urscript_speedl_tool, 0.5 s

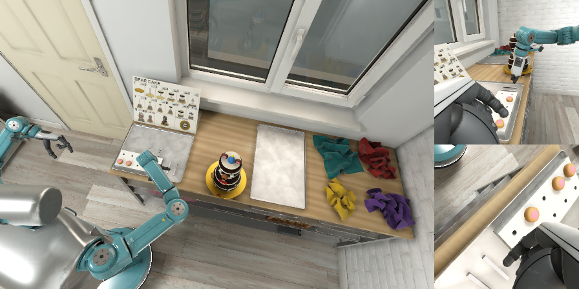R -211 1166 491, 67 74 12, -73 60 33, 29, tips 15 17 124, 15 77 125, 6 43 74. L -696 1044 508, 34 75 -57, -92 14 -36, 44, tips 15 -6 124, 15 -87 126, 6 -44 75. Base. Camera 1263, 6 87 49, 100 -7 0

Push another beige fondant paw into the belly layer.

speedl(in_tool([0.013, 0.154, -0.106, -0.22, 0.12, 1.21]), a=5) # right
rq_move(179) # right
set_thumb([0.000, 0.000, 0.000]) # right
set_index([0.000, 0.000, 0.000]) # right
set_middle([0.000, 0.000, 0.000]) # right
speedl(in_tool([0.000, 0.000, 0.000, 0.00, 0.00, 0.00]), a=5) # left
rq_move(138) # left
set_thumb([0.000, 0.000, 0.000]) # left
set_index([0.000, 0.000, 0.000]) # left
set_middle([0.000, 0.000, 0.000]) # left
set_base([0.000, 0.000, 0.000])
